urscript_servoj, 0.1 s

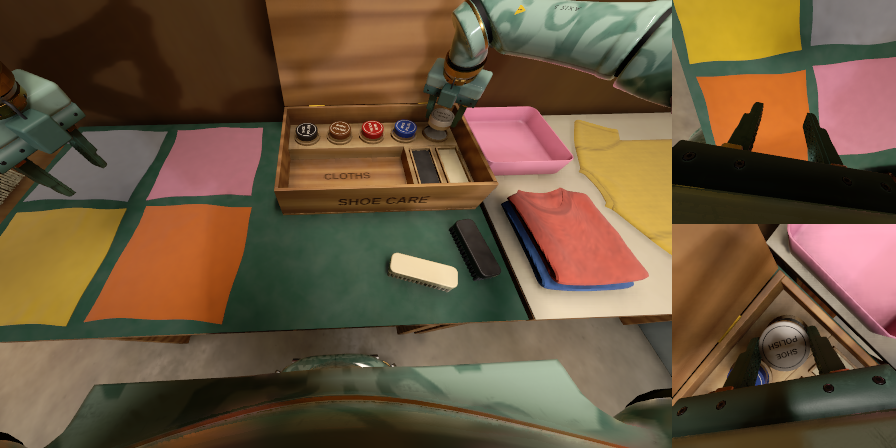R joints 114 33 -106 69 -123 90 -133, 697 -288 852, 24 -18 -95, -58 -81 0, 55. L joints 147 70 -121 120 -125 118 -104, 460 377 941, 7 21 -98, 94 -35 -1, 50. Torso joints 184. Base. Head -3 60. Camera 206 -3 1198, 50 -2 -87, -5 -100 0
servoj([1.9894, 0.5790, -1.8580, 1.2123, -2.1514, 1.5749, -2.3257]) # right
rq_move(129) # right
servoj([2.5740, 1.2140, -2.1198, 2.1002, -2.1882, 2.0648, -1.8167]) # left
rq_move(140) # left
set_torso([0.184])
set_base([0.000, 0.000, 0.0000])
set_head([-0.0464, 1.0486])

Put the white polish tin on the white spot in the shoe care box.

servoj([1.9776, 0.5809, -1.8582, 1.2148, -2.1552, 1.5628, -2.3166]) # right
rq_move(147) # right
set_head([-0.0464, 1.0475])
